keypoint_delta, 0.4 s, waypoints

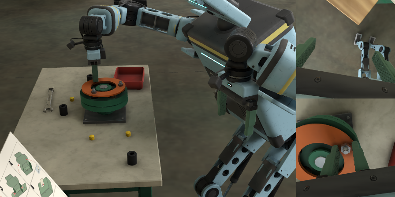R -217 684 1595, 0 100 0, -14 0 99, 25. L 216 567 1021, 0 100 0, -43 0 90, 110. Base. Camera 817, -1 44 90, 100 2 0

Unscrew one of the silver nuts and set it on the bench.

R500500499464501512537500491 L500500500
